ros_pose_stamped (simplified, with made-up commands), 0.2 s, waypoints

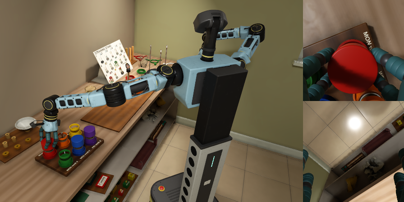R 393 -267 283, 0 0 -100, 0 100 0, 112, tips 19 -66 131, 19 66 131, -19 66 131, -19 -66 131. L 164 818 108, -7 25 -97, 97 25 0, 44, tips 19 29 130, 19 -31 131, -19 -32 131, -19 31 131. Base. Camera -860 782 927, 76 -40 -51, -43 -90 6
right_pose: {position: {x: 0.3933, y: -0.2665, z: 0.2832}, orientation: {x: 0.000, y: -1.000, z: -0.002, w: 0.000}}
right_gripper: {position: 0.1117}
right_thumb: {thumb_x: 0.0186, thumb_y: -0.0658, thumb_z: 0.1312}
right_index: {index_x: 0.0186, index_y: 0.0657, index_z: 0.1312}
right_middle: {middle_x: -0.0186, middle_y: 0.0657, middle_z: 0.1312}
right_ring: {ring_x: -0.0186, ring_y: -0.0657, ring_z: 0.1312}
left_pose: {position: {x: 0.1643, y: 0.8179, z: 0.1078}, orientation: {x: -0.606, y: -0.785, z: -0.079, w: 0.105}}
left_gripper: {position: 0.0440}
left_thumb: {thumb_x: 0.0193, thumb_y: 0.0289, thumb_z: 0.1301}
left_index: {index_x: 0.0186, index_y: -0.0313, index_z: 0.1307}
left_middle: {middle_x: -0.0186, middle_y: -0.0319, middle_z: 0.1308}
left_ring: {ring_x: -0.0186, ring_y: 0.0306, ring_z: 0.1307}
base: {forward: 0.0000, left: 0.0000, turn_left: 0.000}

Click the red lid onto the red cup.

right_pose: {position: {x: 0.3942, y: -0.2634, z: 0.2842}, orientation: {x: 0.000, y: -1.000, z: 0.000, w: 0.000}}
left_pose: {position: {x: 0.1644, y: 0.8191, z: 0.1140}, orientation: {x: -0.606, y: -0.785, z: -0.075, w: 0.103}}
left_gripper: {position: 0.0452}
left_thumb: {thumb_x: 0.0193, thumb_y: 0.0309, thumb_z: 0.1301}
left_index: {index_x: 0.0186, index_y: -0.0333, index_z: 0.1307}
left_middle: {middle_x: -0.0186, middle_y: -0.0339, middle_z: 0.1308}
left_ring: {ring_x: -0.0186, ring_y: 0.0326, ring_z: 0.1307}
base: {forward: 0.0001, left: -0.0001, turn_left: 0.000}
